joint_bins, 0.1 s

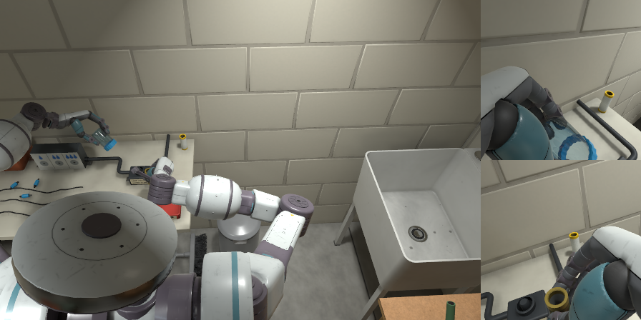R joints 78 28 -73 124 12 -87 126, 660 108 160, 35 59 -73, 87 -50 1, 20, tips 21 38 153, 30 79 155, 6 77 154. L joints 105 54 -91 65 139 -56 -17, 843 333 189, -25 -61 -75, -92 39 0, 41, tips 21 -27 153, 29 -91 154, 6 -87 153. Torso joints 491. Base. Camera -195 -202 1205, 66 -3 -75, -4 -100 0

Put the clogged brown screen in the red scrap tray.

124 132 126 134 124 126 131 10 128 128 128 128 128 128 128 128 128 127 128 128 128 128 128 128 57 128 128 128 128 128 128 128 128 128 129 128 128 128
